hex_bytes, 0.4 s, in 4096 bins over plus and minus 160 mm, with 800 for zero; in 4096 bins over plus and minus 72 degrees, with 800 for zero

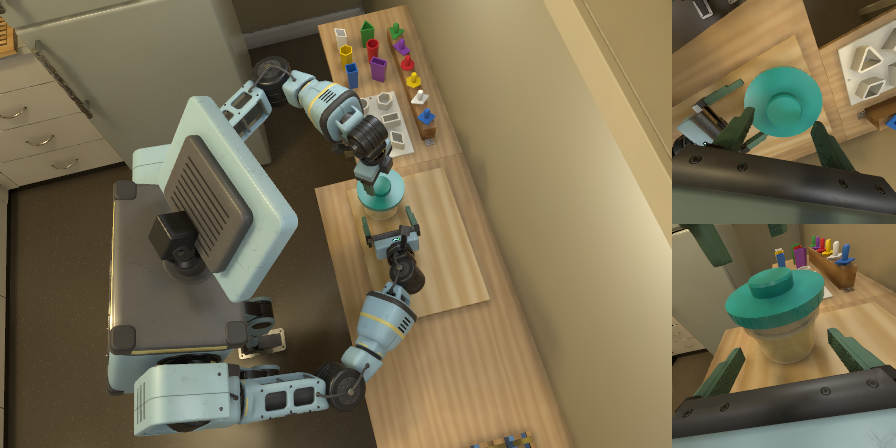R 24 1384 624, -21 33 92, 97 -1 22, 110. L 4 1277 686, 10 99 2, 46 -6 89, 76. Base. Camera 1456, -7 91 40, 100 8 0

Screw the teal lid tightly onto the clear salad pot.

85A7FB5F78008008000008947B965477D763733501800800800
